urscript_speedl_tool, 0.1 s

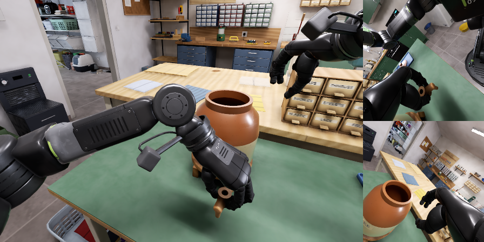R 233 139 397, -4 94 34, -13 -34 93, 36, tips 15 21 124, 24 72 125, 6 72 125, -10 40 66, -21 39 59. L 84 323 240, 9 99 14, -85 0 53, 19, tips 15 -29 124, 23 -61 125, 6 -64 125, -10 -43 56, -22 -41 51. Base. Camera 467, 0 50 86, 100 1 0

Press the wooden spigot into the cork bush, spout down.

speedl(in_tool([-0.007, 0.001, 0.003, 0.00, 0.00, 0.00]), a=5) # right
rq_move(161) # right
set_thumb([0.000, 0.000, 0.000]) # right
set_index([0.000, 0.000, 0.000]) # right
set_middle([0.000, 0.000, 0.000]) # right
set_ring([0.000, 0.000, 0.000]) # right
set_little([0.000, 0.000, 0.000]) # right
speedl(in_tool([-0.004, -0.003, 0.002, 0.00, 0.00, 0.00]), a=5) # left
rq_move(245) # left
set_thumb([0.000, 0.000, 0.000]) # left
set_index([0.000, 0.000, 0.000]) # left
set_middle([0.000, 0.000, 0.000]) # left
set_ring([0.000, 0.000, 0.000]) # left
set_little([0.000, 0.000, 0.000]) # left
set_base([-0.003, 0.051, 0.26])
